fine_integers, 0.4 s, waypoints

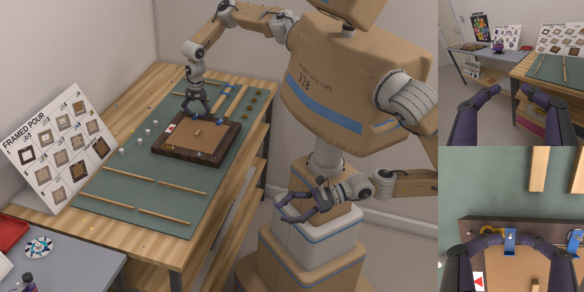R 236 -559 840, 0 -1 -100, -64 77 -1, 23, tips 0 -20 130, 0 19 131. L 331 179 969, 91 -33 -27, -34 -94 0, 34, tips 0 25 146, 0 -25 146. Base. Camera 968 905 1937, -40 -69 -61, -87 50 1
23625,-55888,84023,10733,-29482,115,2313,0,-2030,12989,0,1943,13106,33066,17891,96934,23125,-4032,17576,3376,0,2508,14556,0,-2528,14619,0,0,0

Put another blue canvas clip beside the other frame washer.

23297,-56021,86215,10999,-29379,96,2529,0,-2235,12965,0,2147,13056,33059,17896,96932,23120,-4024,17573,3425,0,2509,14555,0,-2527,14622,6,3,0
